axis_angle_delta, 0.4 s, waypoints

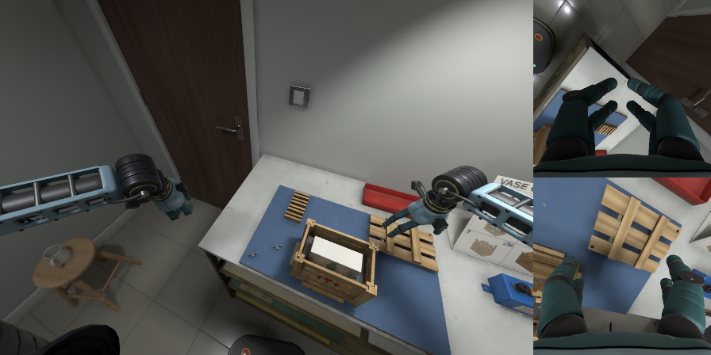R 489 -388 181, 9 -11 -99, 15 -98 12, 112, tips 18 -66 131, 19 66 131, -19 66 131, -19 -66 131. L 433 311 242, 37 8 -93, 80 49 36, 12, tips 18 14 131, 19 -14 131, -19 -14 132, -19 14 131. Base. Camera 133 11 713, 68 10 -72, 14 -99 0

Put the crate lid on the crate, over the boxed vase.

right position: 3.6 -5.0 -10.4; rotation: 0.27 0.13 -0.95 26.0; thumb: 0.0 0.0 0.0; index: 0.0 0.0 0.0; middle: 0.0 0.0 0.0; ring: 0.0 0.0 0.0
left position: 0.0 0.0 0.0; gripper: 1.2; thumb: 0.0 -0.1 0.0; index: 0.0 0.0 0.0; middle: 0.0 0.0 0.0; ring: 0.0 0.0 0.0
base: 0.0 0.0 0.0
